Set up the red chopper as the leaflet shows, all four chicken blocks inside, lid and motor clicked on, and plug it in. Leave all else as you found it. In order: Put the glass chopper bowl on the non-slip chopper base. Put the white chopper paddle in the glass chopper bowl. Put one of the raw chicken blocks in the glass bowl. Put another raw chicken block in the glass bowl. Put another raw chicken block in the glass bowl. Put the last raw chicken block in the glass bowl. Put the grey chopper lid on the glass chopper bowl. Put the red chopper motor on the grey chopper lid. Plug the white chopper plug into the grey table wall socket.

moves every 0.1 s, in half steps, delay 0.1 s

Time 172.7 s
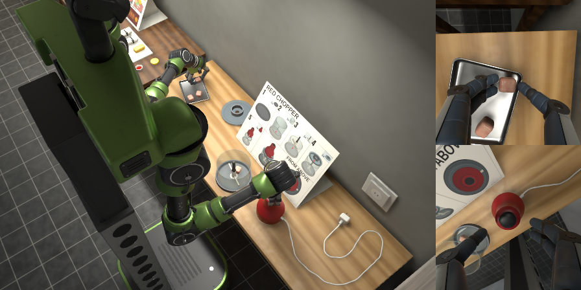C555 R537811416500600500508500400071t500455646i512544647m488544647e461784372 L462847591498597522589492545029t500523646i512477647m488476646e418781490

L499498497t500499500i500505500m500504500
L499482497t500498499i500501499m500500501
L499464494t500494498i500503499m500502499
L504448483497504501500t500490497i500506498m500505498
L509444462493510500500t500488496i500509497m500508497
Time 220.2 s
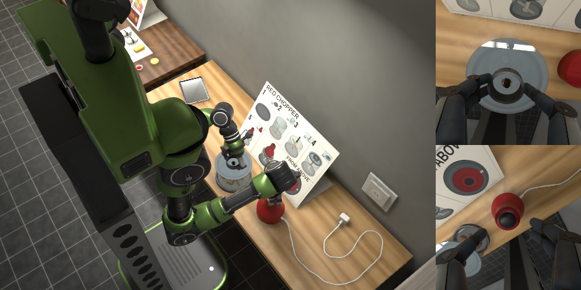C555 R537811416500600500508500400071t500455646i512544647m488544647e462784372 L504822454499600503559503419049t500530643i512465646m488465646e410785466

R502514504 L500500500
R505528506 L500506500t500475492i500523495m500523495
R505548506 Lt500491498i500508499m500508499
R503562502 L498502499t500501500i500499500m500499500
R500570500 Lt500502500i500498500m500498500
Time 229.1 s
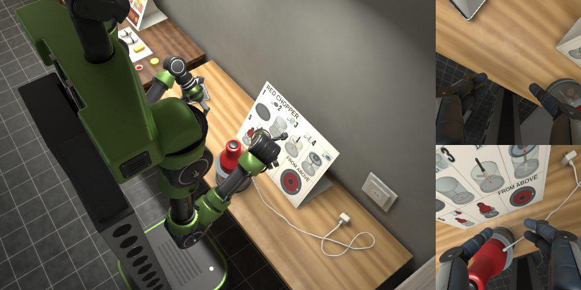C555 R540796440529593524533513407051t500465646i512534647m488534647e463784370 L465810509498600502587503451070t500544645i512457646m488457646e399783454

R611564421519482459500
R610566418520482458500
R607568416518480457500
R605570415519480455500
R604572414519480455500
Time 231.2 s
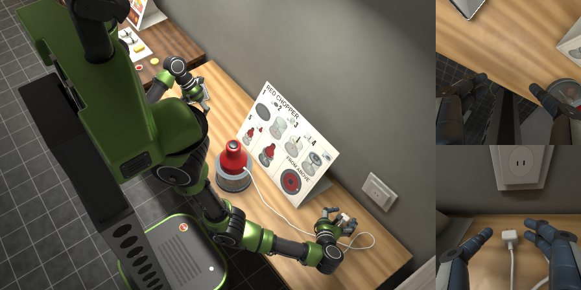C555 R603833402566543562568500427051t500465646i512534647m488534647e498781370 L465810509498600502587503451070t500544645i512457646m488457646e399783454

R511518512501498498500
R513532514
R509544511
R505550506
R501552503t500505500i500496500m500496500
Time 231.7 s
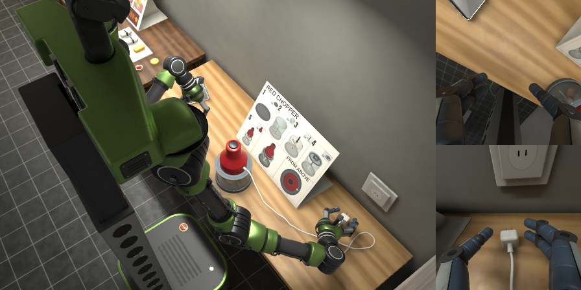C555 R605840404566542563569500427051t500465646i512534647m488534647e504779370 L465810509498600502587503451070t500544645i512457646m488457646e399783454

R500546500i500495500m500495500
R497538501t500505500i500495500m500495500
R497524501t500506500i500495500m500495500
R497512501t500506500i500495500m500495500
Rt500506500i500495500m500495500
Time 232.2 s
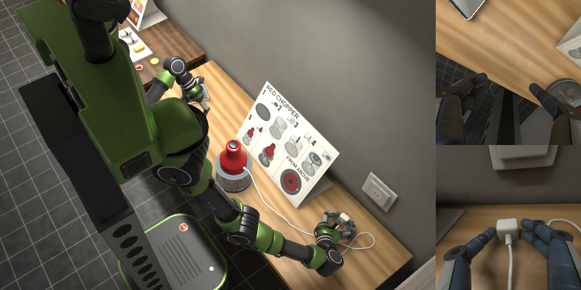C555 R605847404566542563569500427036t500473646i512527647m488527647e509777369 L465810509498600502587503451070t500544645i512457646m488457646e399783454

Rt500506500i500495500m500495500
Rt500501500i500498500m500499500
Rt500513495i500490497m500490497
Rt500526488i500481493m500481493
R497496501t500534482i500473489m500473489
R500478500500502500500m500473489
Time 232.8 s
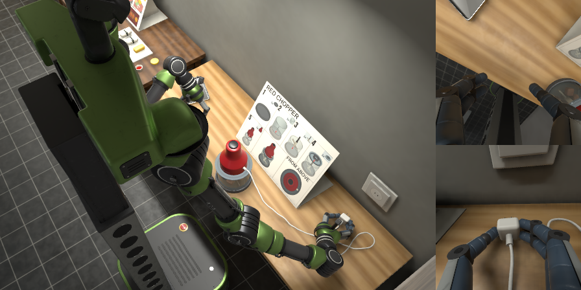C555 R605847404566542562569500427030t500478645i512525646m488525646e509777369 L465810509498600502587503451070t500544645i512457646m488457646e399783454

R503454499500504500500t500531484i500472489m500472489
R517418497500510500500
R528388495500516500500
R539368493500518500500
R543364494500520500500
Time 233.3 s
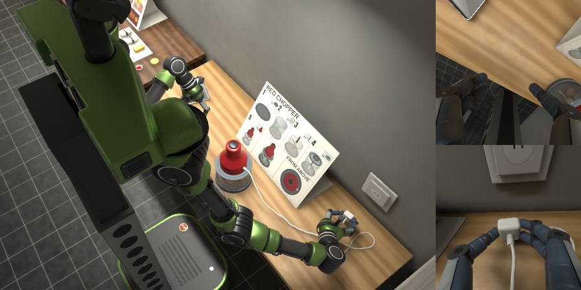C555 R608835403569543558565500424029t500478644i512525646m488525646e501780371 L465810509498600502587503451070t500544645i512457646m488457646e399783454

R538380495501516498500
R529404496501514498500
R517438500
R507466500
hold
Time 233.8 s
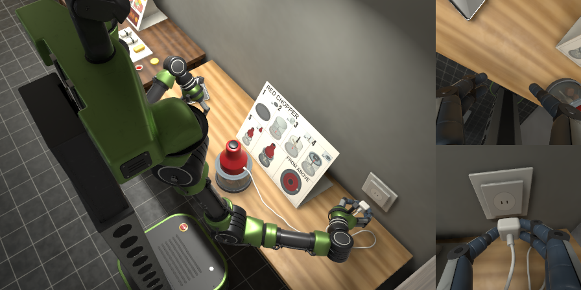C555 R615816402574543552557500418029t500478644i512525646m488525646e499781372 L465810509498600502587503451070t500544645i512457646m488457646e399783454

hold
hold
hold
hold
hold
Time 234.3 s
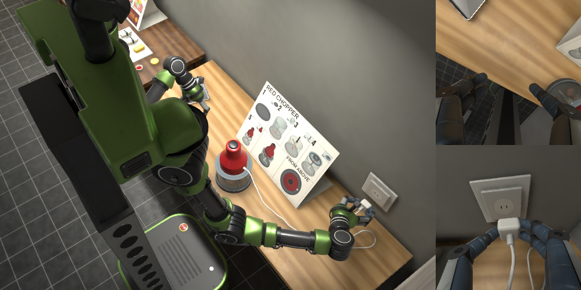C555 R615815402575542551557500418029t500478644i512525646m488525646e499781372 L465810509498600502587503451070t500544645i512457646m488457646e399783454

hold
R499498502t500530486
R502498504
R504498508
R506498509498500499500
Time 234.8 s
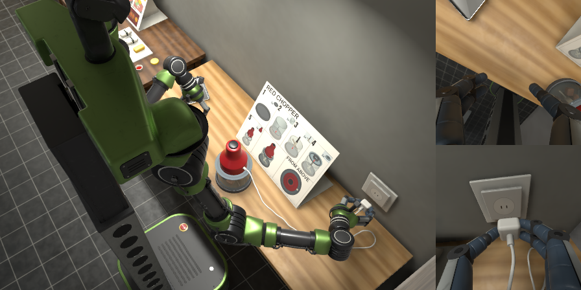C555 R615815402575542551557500418029t500478644i512525646m488525646e499781372 L465810509498600502587503451070t500544645i512457646m488457646e399783454

R508498510
R508498510
R508498510
R508498510
R508496510
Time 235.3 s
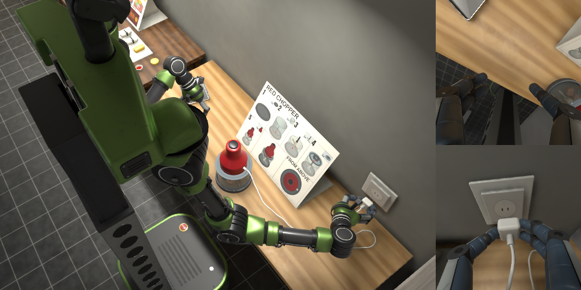C555 R617815404575542551557499418029t500478644i512525646m488525646e500780372 L465810509498600502587503451070t500544645i512457646m488457646e399783454

R506496512499502497500
R506498512
R506498512
R508498510
R508498510
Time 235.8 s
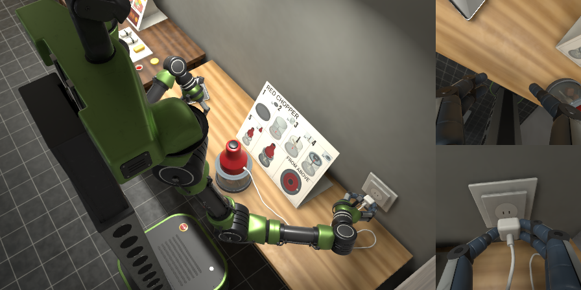C555 R619815407576542550556499417029t500478644i512525646m488525646e502780373 L465810509498600502587503451070t500544645i512457646m488457646e399783454

R508498510
R506498512
R508496510
R508496510
R510496510
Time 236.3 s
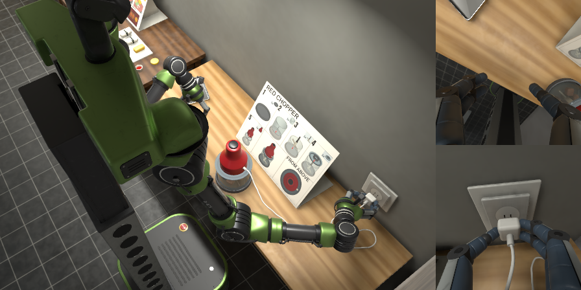C555 R621815409576542550556499417029t500478644i512525646m488525646e503779373 L465810509498600502587503451070t500544645i512457646m488457646e399783454

R510498510
R510498510i500472488m500471488
R510498510
R510498510
R515498510
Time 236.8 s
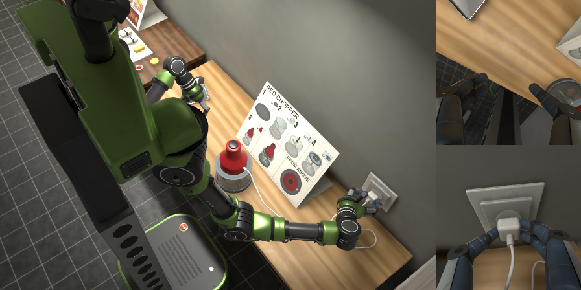C555 R623815410576542550556499417029t500478644i512525646m488525646e505778373 L465810509498600502587503451070t500544645i512457646m488457646e399783454

R515498510
R515498510
R515498513
R519498515
R522498518
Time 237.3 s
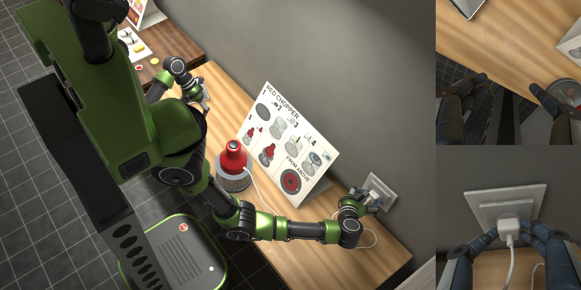C555 R624815411576542550556499417029t500478644i512524646m488524646e507778373 L464810509498600502587503451070t500544645i512457646m488457646e399783454

R525498517
R523498516t500532484i500473490m500473490
R502500501
hold
R502500501
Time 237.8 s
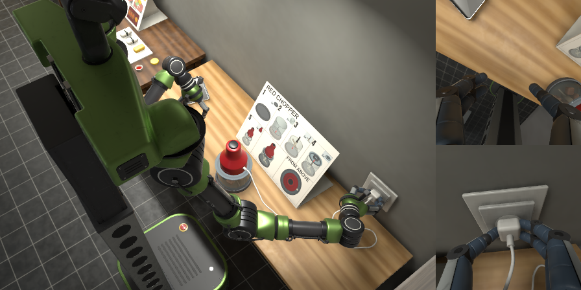C555 R625815412576542550556499417029t500478644i512525646m488525646e508777374 L464810508498600502587503451070t500544645i512457646m488457646e399783454

hold
hold
hold
R501498503
R499498502
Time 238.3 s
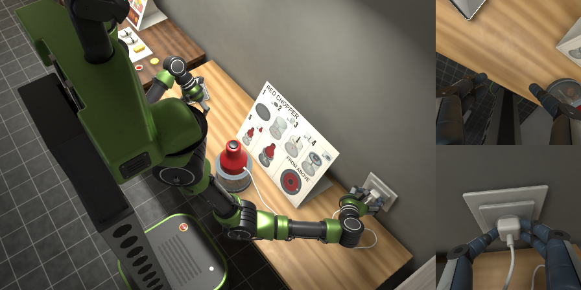C555 R625815412576542550556499417029t500478644i512525646m488525646e508778374 L464810509498600502587503451070t500544645i512457646m488457646e399783454

R497498501
hold
R496498499
hold
hold
hold
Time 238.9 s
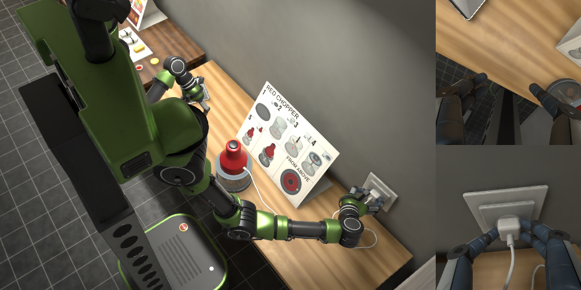C555 R625815412576542550556499417029t500479644i512525646m488525646e507778374 L465810509498600502587503451070t500544645i512457646m488457646e399783454

hold
hold
R494498498
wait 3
R494496498t500517494i500486496m500486496
Rt500500499i500499500m500499500
R494494498t500499500i500501500m500501500
R492494497t500498500i500502500m500502500
R484490491t500497500i500503500m500503500
R473484483t500493501i500505500m500505500
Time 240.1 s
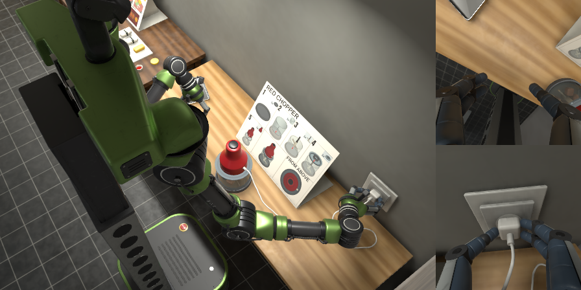C555 R624814411576542550556499417036t500475644i512528647m488528647e506778373 L465810509498600502587503451070t500544645i512457646m488457646e399783454

R454476471t500493501
R438466459t500494501
R427460452i500501500
R424458452
R432462458
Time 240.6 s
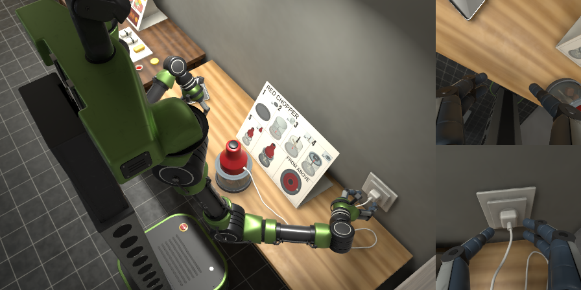C555 R613808404576542550556499417047t500468645i512532647m488532647e495782372 L465810509498600502587503451070t500544645i512457646m488457646e399783454

R445470467
R466480479
hold
hold
R496498499
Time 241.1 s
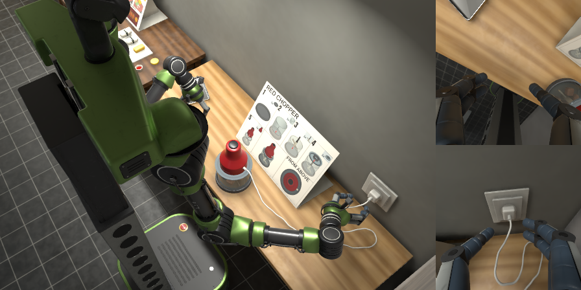C555 R607805400576542550556499417047t500467646i512532647m488532647e489783372 L465810509498600502587503451070t500544645i512457646m488457646e399783454

hold
hold
hold
hold
hold
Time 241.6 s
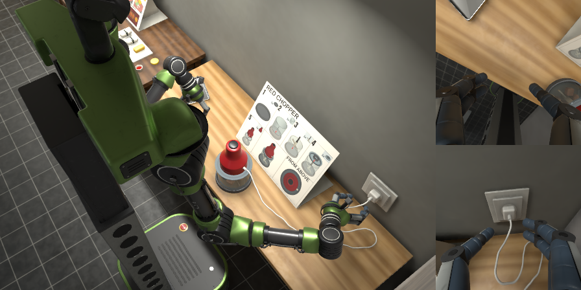C555 R606805400576542550556499417047t500467646i512532647m488532647e489783372 L465810509498600502587503451070t500544645i512457646m488457646e399783454

hold
hold
hold
hold
hold
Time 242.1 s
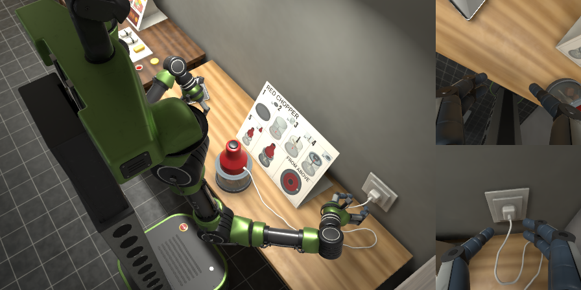C555 R606805400576542550556499417047t500467646i512532647m488532647e489783372 L465810509498600502587503451070t500544645i512457646m488457646e399783454

done
